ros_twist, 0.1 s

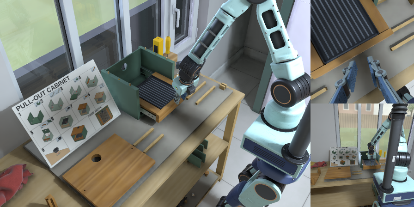R 459 56 143, 29 -24 -93, -26 -95 16, 28. Base. Camera -153 956 1119, 47 -56 -68, -76 -64 0

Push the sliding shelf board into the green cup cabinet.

twist: {linear: {x: 0.011, y: -0.012, z: -0.108}, angular: {x: 0.30, y: -0.05, z: 0.58}}
gripper: {position: 0.028}
cmd_vel: {linear: {x: 0.000, y: 0.000}, angular: {z: 0.00}}
